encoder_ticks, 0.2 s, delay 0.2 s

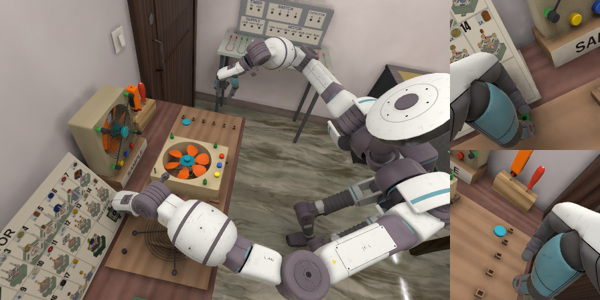R joints 153 88 -94 123 72 -87 53, 620 -490 1016, -1 -1 -100, 94 -35 0, 13, tips 22 34 153, 23 82 154, 9 54 93. L joints 122 18 -80 57 76 -57 23, 1025 -13 854, -4 -13 -99, -94 35 -1, 1, tips 21 -41 153, 24 -71 154, 8 -54 85. Torso joints 267. Base. Camera 860 443 1697, -20 -64 -74, -98 17 11
3783,3050,983,3443,2873,1060,2651,13,22,34,153,23,82,154,9,54,93,3435,2250,1136,2699,2908,1402,2306,1,21,-41,153,24,-71,154,8,-54,85,267,0,0,2048

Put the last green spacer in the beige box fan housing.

3784,3050,984,3443,2874,1059,2650,13,22,34,153,23,81,154,9,54,93,3466,2244,1135,2701,2950,1381,2271,0,22,-51,150,26,-61,151,9,-55,79,266,0,0,2048
